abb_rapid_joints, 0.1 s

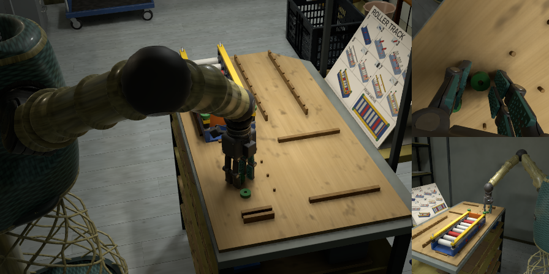R joints 152 52 10 129 -75 -53 -59, 547 -373 34, 0 -1 -100, 96 27 0, 40. Torso joints 630. Base. Camera 11 -1339 989, 33 73 -60, 89 -45 -5
MoveAbsJ [152.3,51.5,9.6,128.8,-75.0,-52.7,-58.8], vmax, fine, tool0;
g_MoveTo 39.9;
Set_torso [630.2];
Set_base [0.0,0.0,0.0];

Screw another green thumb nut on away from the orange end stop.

MoveAbsJ [152.4,51.6,9.6,128.9,-74.9,-52.7,-58.8], vmax, fine, tool0;
g_MoveTo 0.0;
